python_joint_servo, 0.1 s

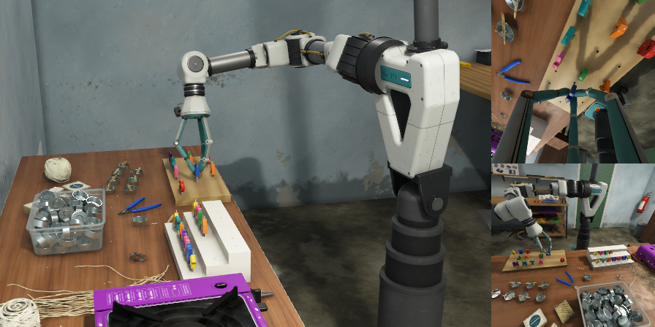R joints 119 98 -119 97 -74 79 3, 417 -464 64, 6 34 -94, -99 11 -3, 4, tips 0 -14 199, 5 3 198, -4 3 199. Torso joints 253. Base. Camera 894 1190 647, -33 -89 -31, -94 35 0
arm.servo_j([2.082, 1.705, -2.085, 1.693, -1.295, 1.386, 0.059])
arm.gripper.move(0.004)
arm.move_thumb(0.000, -0.014, 0.199)
arm.move_index(0.005, 0.003, 0.198)
arm.move_middle(-0.004, 0.003, 0.199)
torso.move(0.253)
base.move(0.000, 0.000, 0.000)

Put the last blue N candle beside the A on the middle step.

arm.servo_j([2.102, 1.679, -2.009, 1.718, -1.279, 1.480, 0.089])
arm.gripper.move(0.001)
arm.move_thumb(0.000, -0.004, 0.195)
arm.move_index(-0.006, -0.004, 0.193)
arm.move_middle(0.007, -0.004, 0.193)
